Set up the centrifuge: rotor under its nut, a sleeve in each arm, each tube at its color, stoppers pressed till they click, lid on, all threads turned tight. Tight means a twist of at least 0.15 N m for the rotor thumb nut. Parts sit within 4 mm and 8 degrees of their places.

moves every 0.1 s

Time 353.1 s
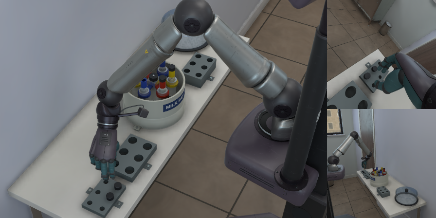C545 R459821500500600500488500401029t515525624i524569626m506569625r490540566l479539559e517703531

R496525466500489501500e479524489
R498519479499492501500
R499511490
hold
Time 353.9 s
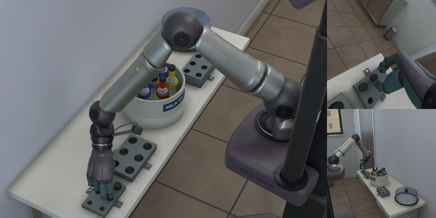C545 R458829490499600499498499400029t515525624i524569626m506569625r490540566l479539559e511710528

R501499500
hold
R501501500
R501505500
R502511500501500500500
R502515500
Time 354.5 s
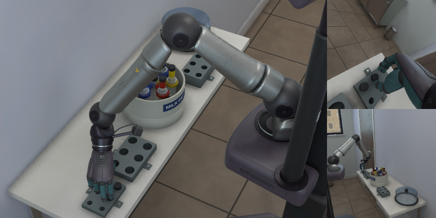C545 R458831490499600500498500400029t515525624i524569626m506569625r490540566l479539559e511711528

R502516500
R501513500
R501510501t500505500i500493500m500496501
R501507501
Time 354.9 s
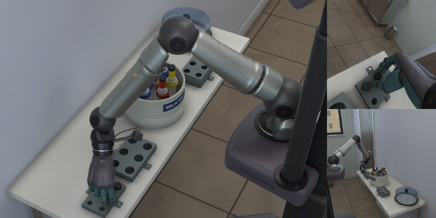C545 R458835490499600500498500400024t515527624i524565626m506567626r490540566l479539559e509714528

R502505501t500505500i500493499m500495500
R502503500t500504500i500493499m500494499
Rt500499500i499498500m500494500
Rm500495500
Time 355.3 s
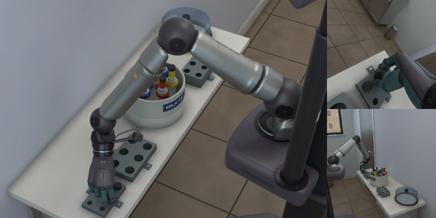C545 R458836490499600500498500400018t515528625i524561626m506561626r490540566l479539559e508715528

Rt501505499i499497499m500499499
Rt501513497i499494498m500498498r500501498l500500499
Rt502519495i499491497m499495497r500500497l500500497
R501496501t502520494i498490497m499493497r500500497
R501488500t502518494r500500497l501500497
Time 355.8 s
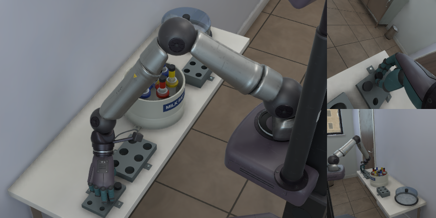C545 R458836491499600500498500400015t514531624i524561626m506560625r490540563l479539557e508715528

R503476506500502500500r500500497
R506463515500507500500t502512497i499491497m500495498r500500497l501501498
R510457531500512500500r500500497l500500498e528465515
R514458546500515500500t501512497l500500498
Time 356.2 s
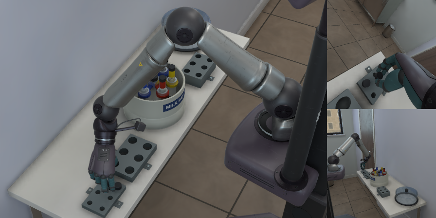C545 R459825496499600500491500400016t514530624i525561626m506560625r491540559l479540554e513707529

R516462557499517500500r500501497l500500498
R518466562499518500500
R519467564500518500500
R519468564500518499500r499501499l500501499
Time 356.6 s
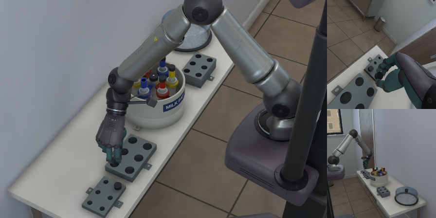C545 R464814515499600500472499404016t514530624i525561626m506560625r491541557l479540552e524697536

R519467565500518499500m500496498
R519467565500518499500r499501499e534479514
R519467565500518500500r500502499l500501499
R519468565500518500500t502513497
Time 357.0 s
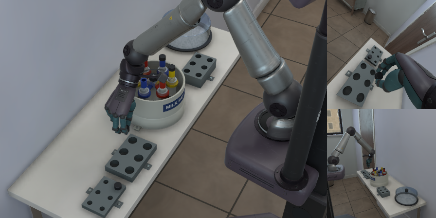C545 R470804535500600500454499411016t514530624i525561626m506561625r490543556l478542551e535690540

R519468565500519500500
R519468565500518500500
R519467565500518500500
R519467565500518500500
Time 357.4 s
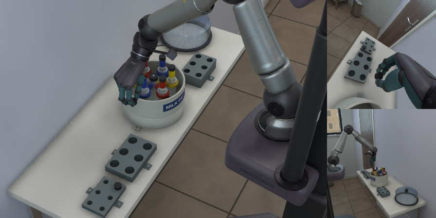C545 R475794555499600499437499422016t514530625i525561626m506561625r490543556l478542551e544685542

R519468563500518500500
R518471561500517500500
R516481553500515500500
R513497543500513500500
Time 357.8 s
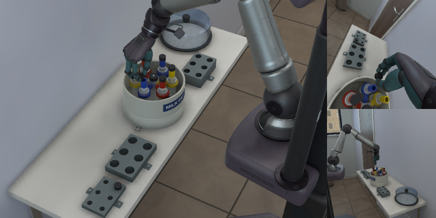C545 R480786574499600499424499435016t514530625i525561626m506561625r490543556l478542551e549683544

R509509529500511499500
R505516516500508499500
R503514507501505500500
R502509502
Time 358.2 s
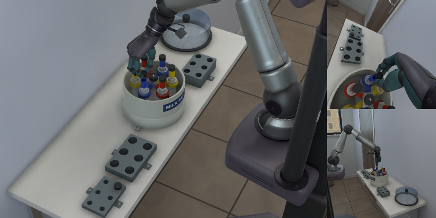C545 R482791580500600499419500442016t514530625i525561626m506561625r490543556l478542551e548685547

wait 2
R501500500
hold
Rt503513496
R501500500e502501504
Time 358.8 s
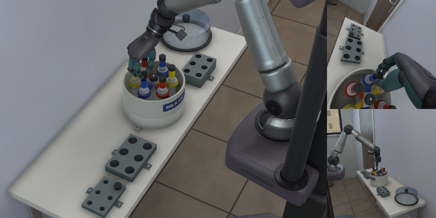C545 R482791580499600500419500442016t514530625i525561626m506561625r490543556l478542551e548685547

R500502499500500501500
R499503499
R500504499
R500504500
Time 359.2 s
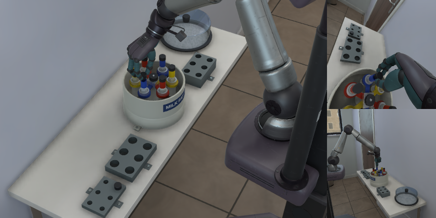C545 R481792579499600500419499442016t515530624i525561626m506561625r490543556l478542551e548685548

R501506500
R501507500
R501509500
R501508500
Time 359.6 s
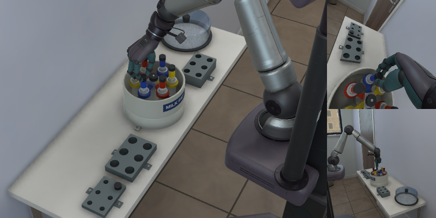C545 R481794580499600500419499442016t515530624i525561626m506561625r490543556l478542551e547686549

hold
hold
Rt503514496i498490497
Rt503516495m500495498
Rt503518494i497489496m500494498
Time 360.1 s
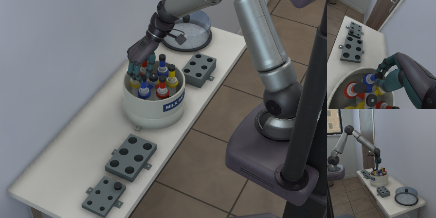C545 R481795580499600500419499442015t515531624i525561626m506560625r490543556l478542551e547687549

hold
Rt501509498i499494498m500497499
R501501499t500499500i501500500m500500499
R501499499t500498500i501502500m500502500
R502497499t500496500i500504500m500504500
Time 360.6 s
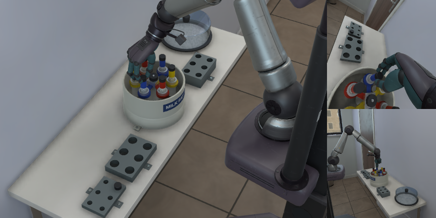C545 R481795579499600500419499442018t514529624i525562626m506561624r490543556l478542551e547687549

R502492500t500495500i500508500m500507501r500499502l500499501
R501484500500500499500i499506500r500497503l501497503
R497480497t501499500r500499505l500499504
R490483492i499500500r500499503l500499503
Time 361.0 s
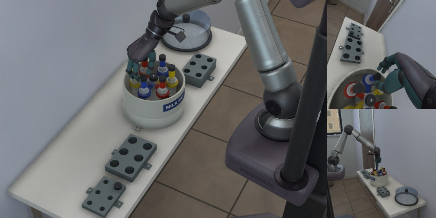C545 R481792579499600500419499442030t515524624i524569626m506568625r490541559l478540553e548685548

R487492489r500500502l500499505
R487502489r500500502
R491513493r500500502l501500504
R496523497r500500502l501500502
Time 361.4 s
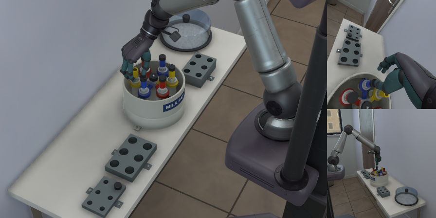C545 R477791576500600500419500442029t515525624i524569626m506568625r490541562l478539558e547686546

R500525499r500500502
R502522499r500500502
R502521499499500500500t498498501r500500502
R501520499t498496502
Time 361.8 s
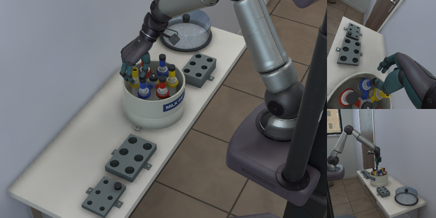C545 R477793576500600501418501442026t516528622i524569626m506568625r490541565l479539560e545686547

Rt498495503r500499501
Rt497495503
Rt497494503
R501517499t496493503
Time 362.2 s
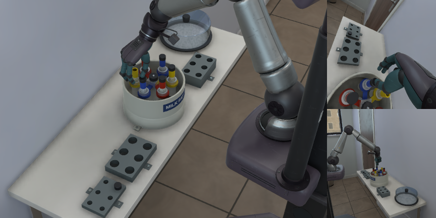C545 R477793576501600501418502443026t516528623i524569626m506568625r490540566l479539560e545686546

R501513499
R501507499t496493503
R501500500t497493502
R501493499m500501500
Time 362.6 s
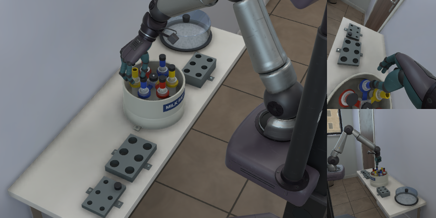C545 R476792576501600501418502442030t515523626i524569626m506568625r490540566l479539560e545686546

R501486498498499502500
R500484489499497502500t498497500
R498487473499495501500t501502499
R495498456500493501500t502504499
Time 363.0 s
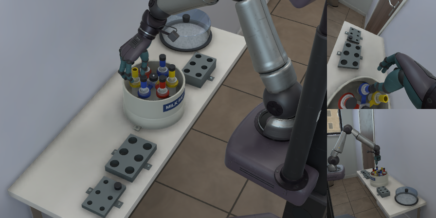C545 R476788572500600500420500440033t513521625i524569626m506569625r490540566l479539560e547685544

R491510443500492500500t502504499
R490522437500491500500e494499491
R489529435500490500500
R490532435500490501500
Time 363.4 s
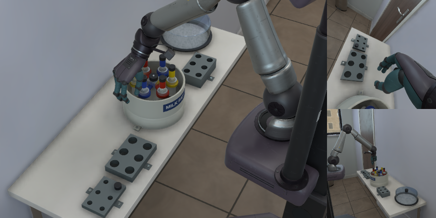C545 R472795553500600500426500432030t515524625i524569626m506569625r490540566l479539560e546684540

R490534436500490501500
R491535435500490500500
R491535435500489500500
R491535436500489500500
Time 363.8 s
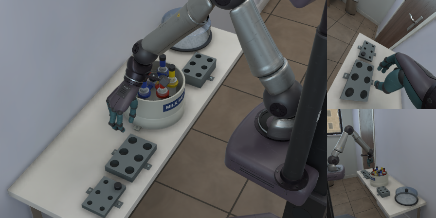C545 R469806532500600500435500424030t515524625i524569626m506569625r490540566l479539560e540686538

R490535436500490501500
R490536437500490501500e469521497
R491537438500490501500
R492537443499491500500
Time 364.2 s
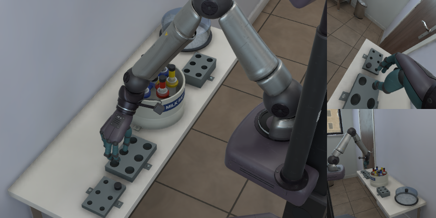C545 R465817513500600500443500418030t515524625i524569626m506569625r490540566l479539560e530692537

R493536450499492500500
R495531462500493500500
R497525475500495501500
R499516487500497501500
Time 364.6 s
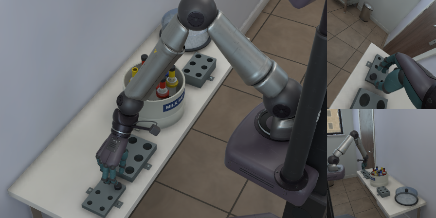C545 R463827501500600500450500414030t515524625i524569626m506569625r490540566l479539560e521700535

hold
R501503498
hold
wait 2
R501504500
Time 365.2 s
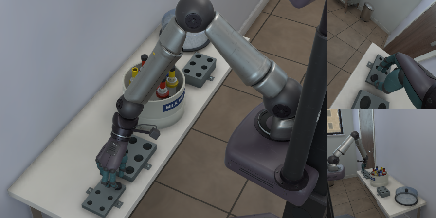C545 R463829500500600500450500413030t515524625i524569626m506569625r490540566l479539560e519702535

R501508501
R501514501
R501516501
R502515500
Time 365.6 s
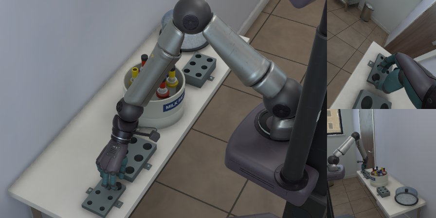C545 R463832500500600500450500413030t515524625i524569626m506569625r490540566l479539560e517704536

R502512500t500506500i500494500m500495500
R502508500
R501506500t500506500i500493500m500495500
Rt500505500i500493500m500495500
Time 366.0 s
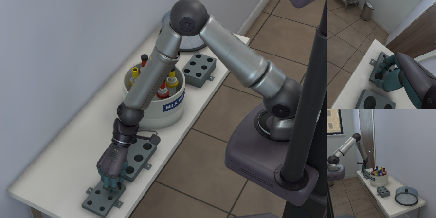C545 R463835500500600500450500413020t515529625i524563626m506564625r490540566l479539560e516707538

R501502500t500500499i500498500m500495500
Rt500500499m500495500
Rt501509498i499494498m500498499
Rt501517496i499491498m500497498r500500497l500501498
